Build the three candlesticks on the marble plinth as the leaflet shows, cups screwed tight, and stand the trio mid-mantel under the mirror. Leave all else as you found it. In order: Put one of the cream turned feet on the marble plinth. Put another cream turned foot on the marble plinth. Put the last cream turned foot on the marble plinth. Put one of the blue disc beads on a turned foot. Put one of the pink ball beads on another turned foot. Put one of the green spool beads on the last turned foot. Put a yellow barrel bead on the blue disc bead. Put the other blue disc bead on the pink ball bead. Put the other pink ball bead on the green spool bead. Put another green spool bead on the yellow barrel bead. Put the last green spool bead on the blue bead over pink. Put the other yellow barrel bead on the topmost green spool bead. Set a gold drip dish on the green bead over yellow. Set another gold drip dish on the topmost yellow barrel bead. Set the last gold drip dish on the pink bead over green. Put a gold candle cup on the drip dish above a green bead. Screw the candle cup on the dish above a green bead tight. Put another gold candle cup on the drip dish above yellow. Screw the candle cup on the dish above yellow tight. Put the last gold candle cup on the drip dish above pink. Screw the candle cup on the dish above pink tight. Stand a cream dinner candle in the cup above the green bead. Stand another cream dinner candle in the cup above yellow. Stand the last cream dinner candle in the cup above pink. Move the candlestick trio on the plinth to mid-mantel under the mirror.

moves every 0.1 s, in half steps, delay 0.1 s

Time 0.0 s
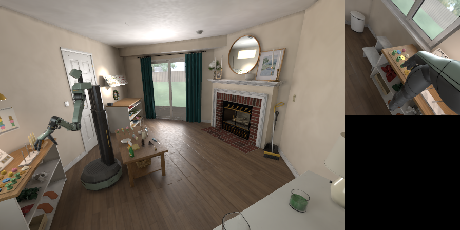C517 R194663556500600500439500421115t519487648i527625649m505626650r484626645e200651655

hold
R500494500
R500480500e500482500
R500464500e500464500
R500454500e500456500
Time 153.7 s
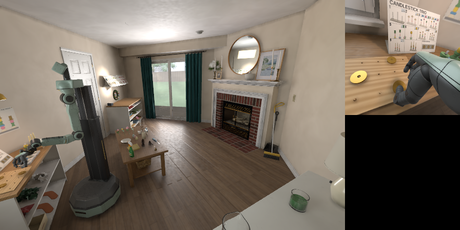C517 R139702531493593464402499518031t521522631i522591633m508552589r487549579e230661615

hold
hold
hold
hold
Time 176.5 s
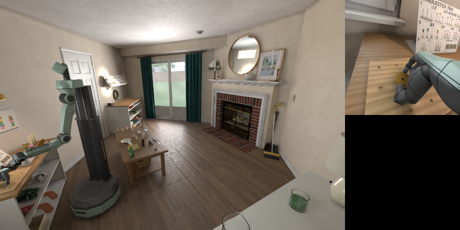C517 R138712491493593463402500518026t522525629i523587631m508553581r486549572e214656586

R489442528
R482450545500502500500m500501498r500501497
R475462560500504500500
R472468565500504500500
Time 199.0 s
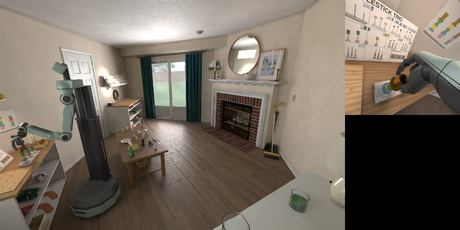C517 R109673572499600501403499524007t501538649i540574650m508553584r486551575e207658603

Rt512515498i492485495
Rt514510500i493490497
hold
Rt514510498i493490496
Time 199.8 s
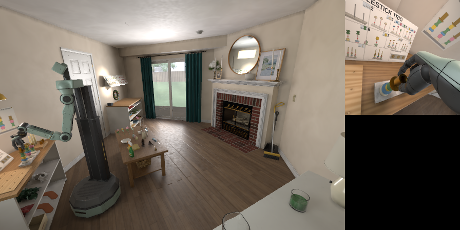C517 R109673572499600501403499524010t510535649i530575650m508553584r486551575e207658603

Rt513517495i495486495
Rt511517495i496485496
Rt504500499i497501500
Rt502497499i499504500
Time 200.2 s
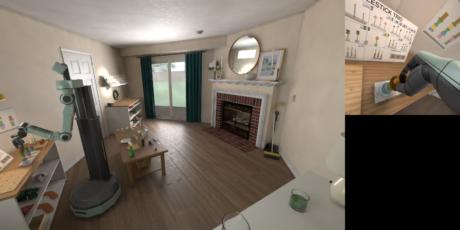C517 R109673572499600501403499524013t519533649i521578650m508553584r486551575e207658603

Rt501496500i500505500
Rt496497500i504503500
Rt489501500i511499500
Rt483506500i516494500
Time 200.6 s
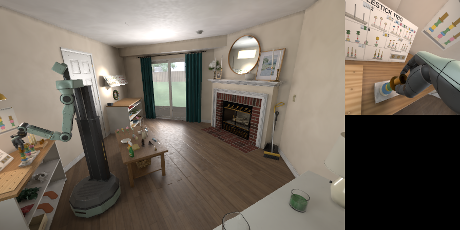C517 R109673572499600501403499524020t518529649i524583650m508553584r486551575e207658603

Rt484509500i514491500
Rt492510500i507491499
Rt503512499i498489498
Rt511515498i492486496
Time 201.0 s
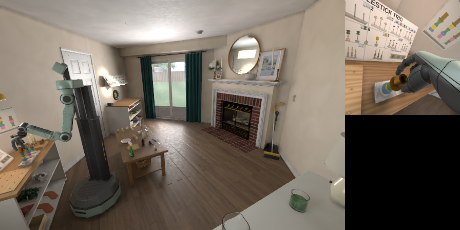C517 R109673572499600501403499524005t501539649i540573649m508553584r486551575e207658603

R500500500t513515498i492486496
Rt514509500i494490497
Rt515509499i494490496
Rt515510498i493490495
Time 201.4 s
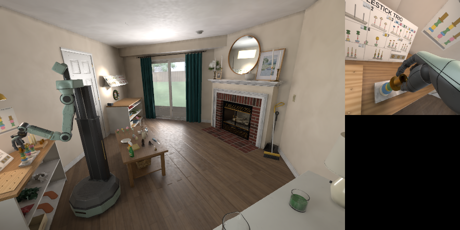C517 R109673572499600501403499524003t504540649i536571650m508553584r486551575e207658603

Rt515512497i492490495
Rt515513496i492489495
Rt515514495i493488495
Rt514516495i495486495
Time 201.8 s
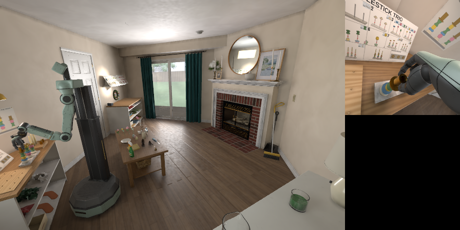C517 R109673572499600501403499524011t512535649i528576650m508553584r486551575e207658603

Rt512517495i496485495
Rt510518495
R501500498t502498499i498503500
Rt501496499i500506500
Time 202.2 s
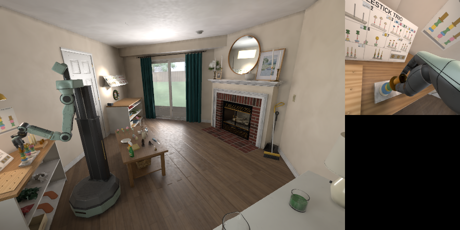C517 R109673573499600501403499524013t520533649i521578649m508553584r486551575e207658603

Rt498496500i502505500
Rt492499500i508501500
Rt485504500i514496500
Rt483509500i516492500
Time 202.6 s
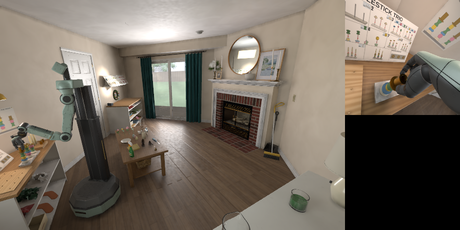C517 R109673572499600501403499524019t514530649i527582650m508553584r486551575e207658603

Rt489510500i511491500
Rt499511500i502490499
Rt508514499i494487497
Rt512515498i491485495
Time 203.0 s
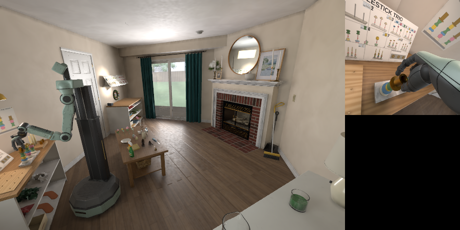C517 R109673572499600501403499524002t502541649i539571649m508553584r486551575e207658603

Rt514510499i493490496
Rt514509499
Rt515510498i494490496
Rt514511497i493490495
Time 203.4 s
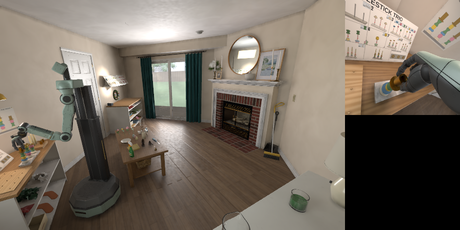C517 R109673572499600501403499524005t505539649i535572649m508553584r486551575e207658603

Rt515512496i493489495
Rt515514496i493488495
Rt514515495i493487495
Rt513517495i494486495
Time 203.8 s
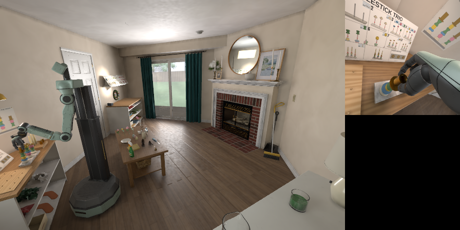C517 R109673572499600501403499524011t513534649i528576650m508553584r486551575e207658603

Rt511518495
Rt503500499i497502500
Rt501497499i499505500
Rt500496499i500505500
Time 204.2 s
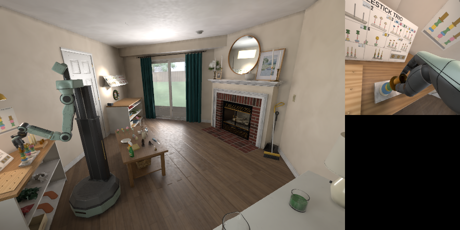C517 R109673572499600501403499524015t520532649i521579650m508553584r486551575e207658603

Rt495498500i505502500
Rt488502500i512498500
Rt483507500i516493500
Rt485509500i514491500
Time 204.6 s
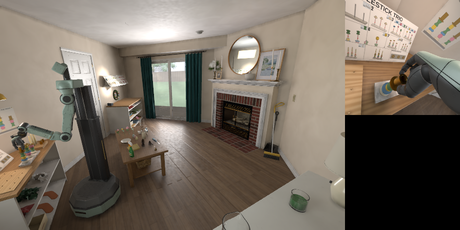C517 R109673572499600501403499524017t511531649i530581650m508553584r486551575e207658603

Rt495510500i506491499
Rt505513500i497488498
Rt512515499i492485496
Rt515510500i493489497
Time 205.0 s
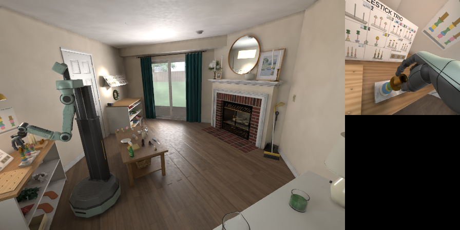C517 R109673572499600501403499524001t502541649i538569649m508553584r486551575e207658603

Rt514509499
Rt514510498i493490496
Rt514511497i493490495
Rt514512497i492490495
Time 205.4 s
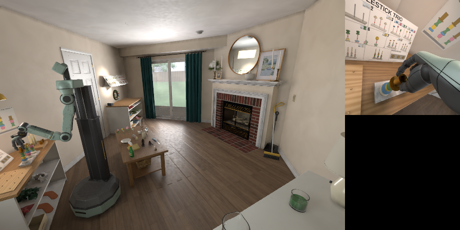C517 R109673572499600501403499524005t506538649i535572650m508553584r486551575e207658603

Rt515513496i492489495
Rt515515495i493488495
Rt513516495i494486495
Rt512517495i496485495
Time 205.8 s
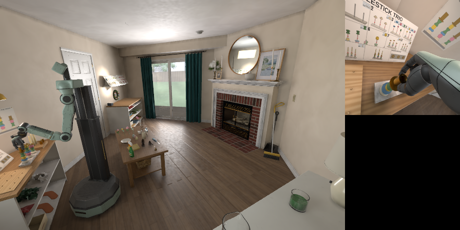C517 R109673572499600501403499524012t515534649i526577650m508553584r486551575e207658603

Rt504500500i496501500
Rt502498499i499504500
Rt501496499i500505500
Rt498497500i503503500
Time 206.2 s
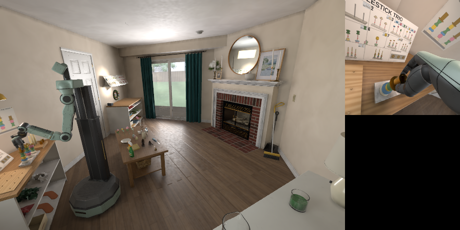C517 R109673572499600501403499524017t520532649i521581650m508553584r486551575e207658603

Rt490500500i509500500
Rt484505500i515495500
Rt483509500i515492500
Rt491510500i509491500
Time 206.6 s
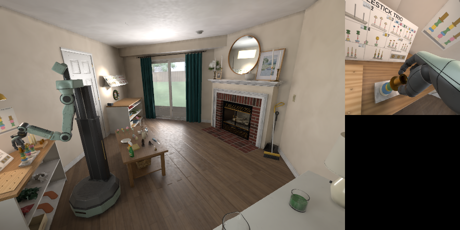C517 R109673572499600501403499524015t507532649i534580650m508553584r486551575e207658603

Rt501512499i500489498
Rt510514498i493486496
Rt513515498i492485495
Rt514509500i494490497
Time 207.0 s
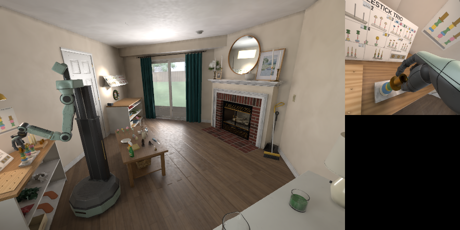C517 R109673572499600501403499524001t502542648i537570649m508553584r486551575e207658603

Rt515509499i494490496
Rt515510498i493490496
Rt515511497i493490495
Rt515513496i492489495
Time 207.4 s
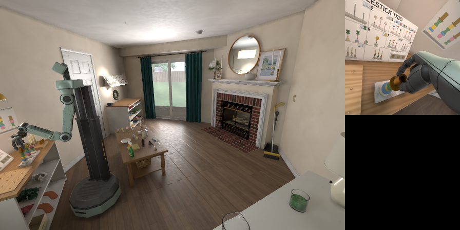C517 R109673572499600501403499524006t507538649i534573650m508553584r486551575e207658603

Rt515514496i493488495
Rt514515495i493487495
Rt513517495i495486495
hold
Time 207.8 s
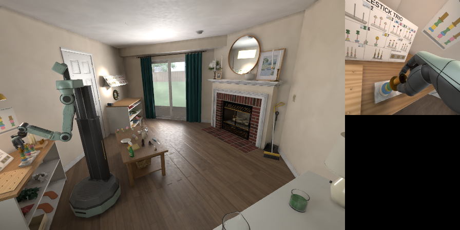C517 R109673572499600501403499524013t516534649i524577650m508553584r486551575e207658603

Rt503499500i498502500
Rt501496499i499505500
Rt500496499i501505500
Rt493498500i506502500
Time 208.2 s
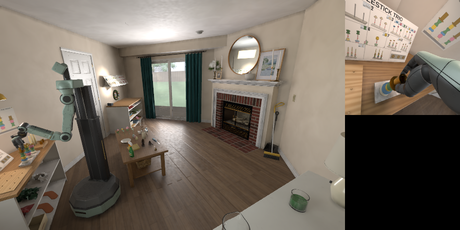C517 R109673572499600501403499524017t520531649i521581650m508553584r486551575e207658603

Rt486503500i513497500
Rt482508500i516492500
Rt487510500i512491500
Rt497510500i504491499
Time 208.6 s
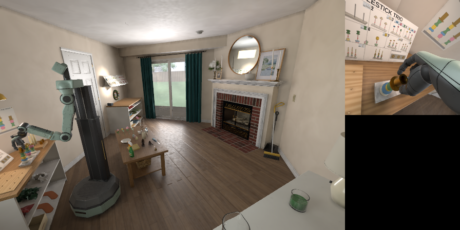C517 R109673572499600501403499524012t503534649i537577650m508553584r486551575e207658603

Rt507513499i495488497
Rt513515498i492485495
R500500500t515510499i494489497
Ri494490497
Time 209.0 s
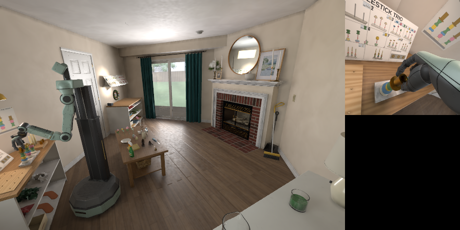C517 R109673572499600501403499524001t503542649i537570649m508553584r486551575e207658603

Rt514510499i493490496
Rt514511497i492489495
Rt514512496i492489495
Rt515513496i493488495
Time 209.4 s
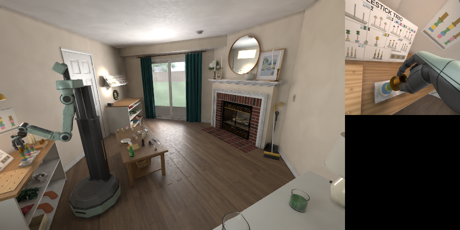C517 R109673572499600501403499524007t508537649i532574650m508553584r486551575e207658603

Rt515515495i494487495
Rt514516495i495486495
Ri496485495
Rt504500500i496501500
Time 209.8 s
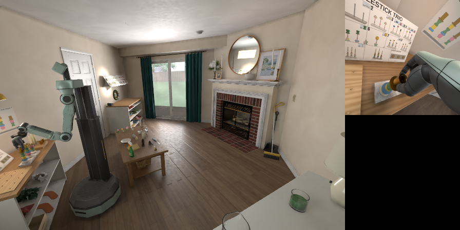C517 R109673573499600501403499524013t518534649i523577650m508553584r486551575e207658603

Rt501497500i498504500
Rt501496500i500505500
Rt496497499i504503499
Rt489501500i511499500
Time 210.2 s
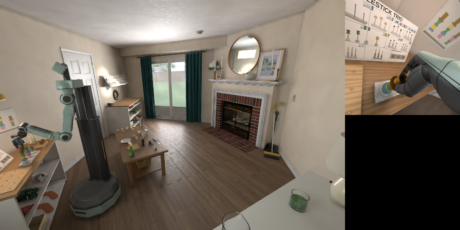C517 R109673572499600501403499524019t520530649i521582650m508553584r486551575e207658603

Rt483506500i516494500
Rt484509500i515491500
R500500500t493510499i507491499
Rt504512499i498489498
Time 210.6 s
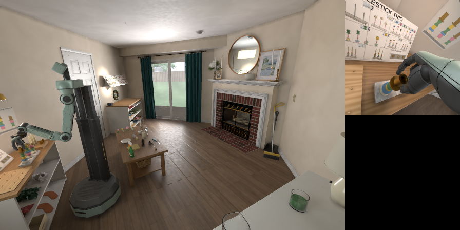C517 R109673572499600501403499524009t501536649i539575650m508553584r486551575e207658603

Rt511515498i492486496
Rt512515498i492486496
Rt514510500i494490497
Rt515509499i494490496
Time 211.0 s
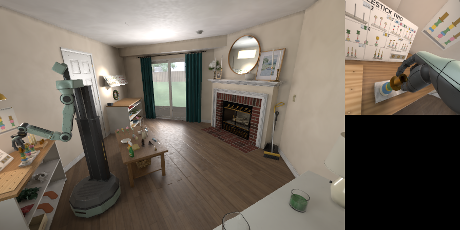C517 R109673572499600501403499524001t503541648i536570649m508553584r486551575e207658603

Rt515510498i493490495
Rt515511497i492490495
Rt515513496i492489495
Rt515514495i493488495
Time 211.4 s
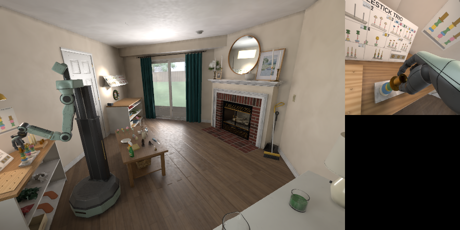C517 R109673572499600501403499524009t509536649i531575650m508553584r486551575e207658603

Rt514516495i494486495
Rt512517495i496485495
hold
Rt502498499i498503500
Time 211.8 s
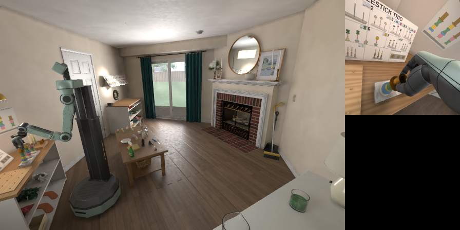C517 R109673572499600501403499524013t519533649i522578649m508553584r486551575e207658603

Rt500496499i499505500
Rt498496500i501505500
Rt492499500i508501500
Rt485504500i514496500
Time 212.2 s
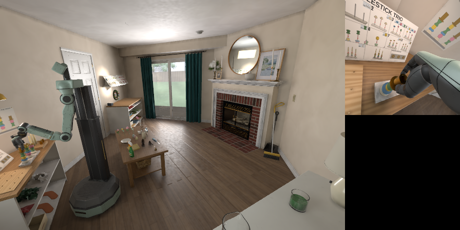C517 R109673572499600501403499524020t519529649i522583650m508553584r486551575e207658603

Rt483509500i516492500
Rt489509500i511491500
Rt499511500i502490499
Rt508514499i494487497
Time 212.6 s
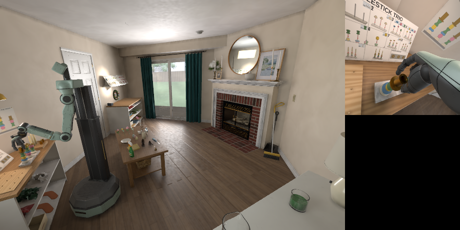C517 R109673572499600501403499524007t501538649i540574650m508553584r486551575e207658603

Rt513515498i492485495
Rt514510499i493490496
Rt514509499
Rt514510498i493490496
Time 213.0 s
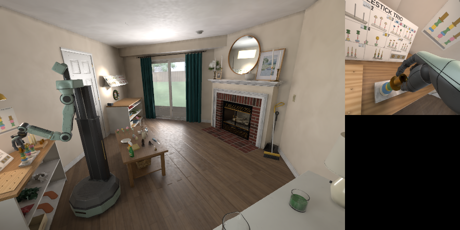C517 R109673572499600501403499524003t504540649i536571649m508553584r486551575e207658603

Rt514511497i493489495
Rt515512496i493489495
Rt515514496i493488495
Rt514515495i493487495
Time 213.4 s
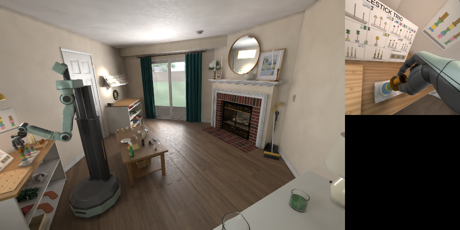C517 R109673572499600501403499524010t511535649i530575650m508553584r486551575e207658603

Rt513517495
Ri497485495
Rt503499500i497502500
Rt502496499i499505500
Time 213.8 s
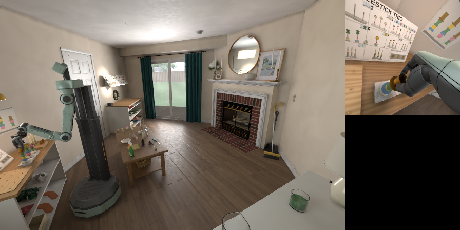C517 R109673572499600501403499524013t519533649i521578650m508553584r486551575e207658603

Rt500496499i500505500
R500500500t495498500i505502500
Rt487502500i512498500
Rt483507500i516493500
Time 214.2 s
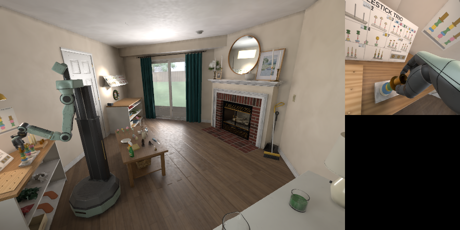C517 R109673572499600501403499524020t516529649i524583650m508553584r486551575e207658603

Rt485509500i514491500
Rt495510500i505491499
Rt506513499i497488497
Rt512515499i492485496
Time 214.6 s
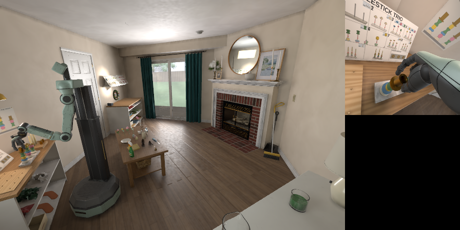C517 R109673572499600501403499524004t501540649i539572649m508553584r486551575e207658603

Rt514510499i493489497
Rt514509499
Rt514510499i493490496
Rt514511497i493490495
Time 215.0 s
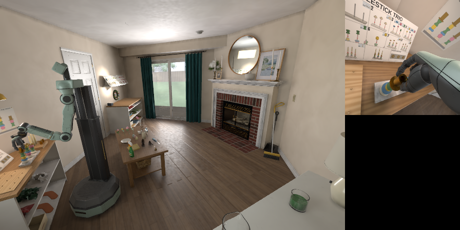C517 R109673572499600501403499524004t505539649i536571650m508553584r486551575e207658603

Rt514512497i492490495
Rt515513496i493489495
Rt515515495i493488495
Ri494486495
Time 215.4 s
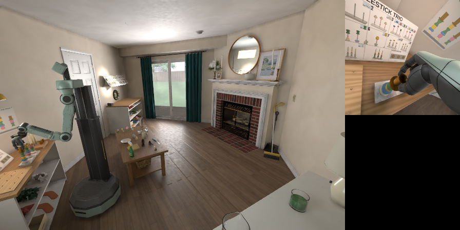C517 R109673572499600501403499524011t512535649i528576650m508553584r486551575e207658603

Rt512517495i496485495
Rt504500499i496501500
Rt502498499i499504500
Rt501496499i500505500
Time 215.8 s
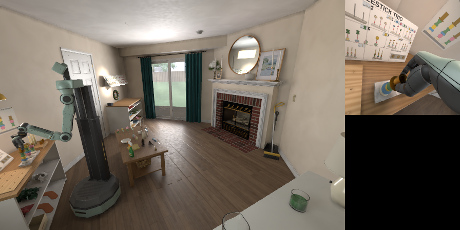C517 R109673572499600501403499524015t519532649i521579650m508553584r486551575e207658603

Rt497497500i503503500
Rt490500500i509500500
Rt484505500i515495500
Rt484509500i516492500
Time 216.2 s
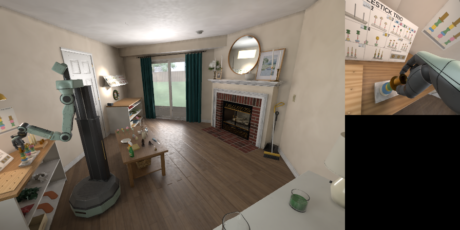C517 R109673572499600501403499524019t513530648i528582650m508553584r486551575e207658603

Rt491510500i509491499
Rt501512500i500489499
Rt510514499i493486497
Rt513515498i492485495
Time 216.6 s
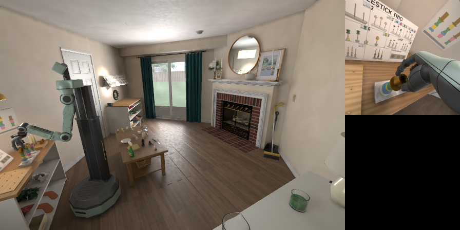C517 R109673572499600501403499524002t502541649i538570649m508553584r486551575e207658603

Rt514510499i493490496
Rt514509499
Rt515510498i493490495
Rt515511497i493490495
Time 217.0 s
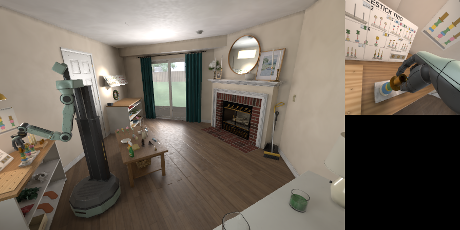C517 R109673572499600501403499524004t505539649i535572650m508553584r486551575e207658603

Rt515512496i492489495
Rt515514496i492488495
Rt514515495i493487495
Rt512517495i495486495
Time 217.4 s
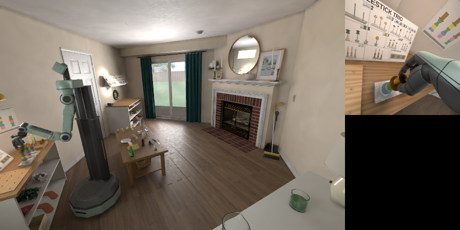C517 R109673572499600501403499524012t514534649i526577650m508553584r486551575e207658603

Rt510518495
Rt503499499i498502500
Rt501496499i500505500
Rt499496499i501505500
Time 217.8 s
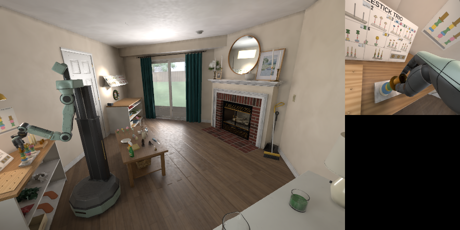C517 R109673572499600501403499524015t520532649i521580650m508553584r486551575e207658603

Rt493498500i507502500
Rt486503500i513497500
Rt483508500i516492500
Rt487510500i512491500
